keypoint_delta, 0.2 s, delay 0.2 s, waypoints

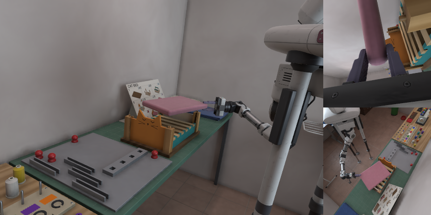R 303 354 1385, -99 2 -13, 2 100 0, 32. Base. Camera 1318, 3 27 96, 99 -10 0

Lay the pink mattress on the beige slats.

R470516523520528432518465432 B500500500
